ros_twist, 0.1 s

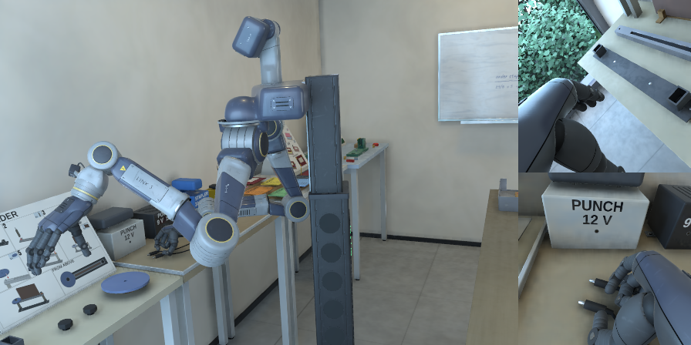R 476 -117 11, 43 35 -83, 77 -63 13, 13, tips 18 27 106, 18 66 107, 6 43 74, -10 40 67, -22 39 60. L 444 511 242, 7 0 -100, -58 -81 -3, 96, tips 15 12 123, 21 -106 124, 4 -106 125, -13 -107 122, -28 -104 102. Base. Camera -167 1441 610, 17 -96 -20, -98 -16 -7

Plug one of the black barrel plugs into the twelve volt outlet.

right_twist: {linear: {x: 0.009, y: 0.012, z: -0.037}, angular: {x: 0.00, y: 0.00, z: 0.00}}
right_gripper: {position: 0.012}
right_thumb: {thumb_x: 0.000, thumb_y: 0.000, thumb_z: 0.000}
right_index: {index_x: 0.000, index_y: 0.000, index_z: 0.000}
right_middle: {middle_x: 0.000, middle_y: 0.000, middle_z: 0.000}
right_ring: {ring_x: 0.000, ring_y: 0.000, ring_z: 0.000}
right_little: {little_x: 0.000, little_y: 0.000, little_z: 0.000}
left_twist: {linear: {x: 0.000, y: 0.000, z: 0.000}, angular: {x: 0.00, y: 0.00, z: 0.00}}
left_gripper: {position: 0.096}
left_thumb: {thumb_x: 0.000, thumb_y: 0.000, thumb_z: 0.000}
left_index: {index_x: 0.000, index_y: 0.000, index_z: 0.000}
left_middle: {middle_x: 0.000, middle_y: 0.000, middle_z: 0.000}
left_ring: {ring_x: 0.000, ring_y: 0.000, ring_z: 0.000}
left_little: {little_x: 0.000, little_y: 0.000, little_z: 0.000}
cmd_vel: {linear: {x: 0.000, y: 0.000}, angular: {z: 0.00}}
